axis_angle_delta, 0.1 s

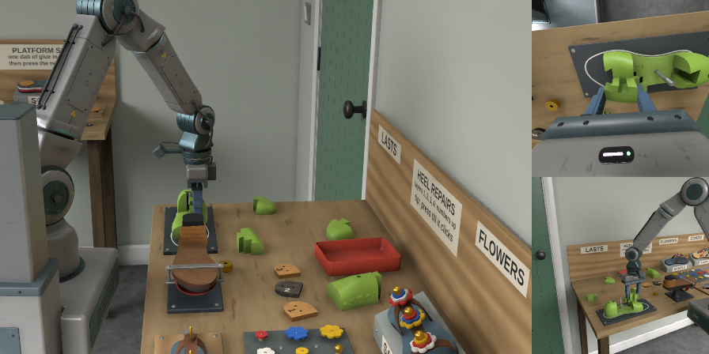R 396 -277 73, 1 0 -100, 99 10 1, 51. Base. Camera -1253 -422 709, 95 -1 -32, -1 -100 2

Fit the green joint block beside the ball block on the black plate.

position: 0.0 0.0 -0.7; gripper: 3.8
base: 0.0 0.0 0.0
